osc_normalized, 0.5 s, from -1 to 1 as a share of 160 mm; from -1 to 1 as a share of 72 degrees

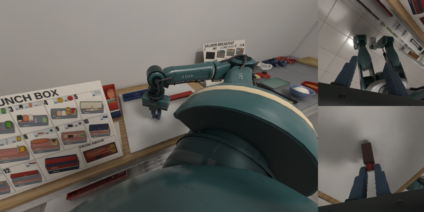R 299 -339 58, 0 0 -100, -94 -33 0, 15. L 282 234 222, -4 -28 -96, -11 -95 28, 50. Base. Head -53 42. Camera 79 -67 440, 45 -59 -67, -80 -60 0

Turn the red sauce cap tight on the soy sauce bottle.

[-0.035, 0.108, -0.153, 0.000, 0.000, 0.000, 0.77, 0.000, 0.000, 0.000, 0.000, 0.000, 0.000, 0.09, 0.000, 0.000, 0.000, 0.000, 0.000]
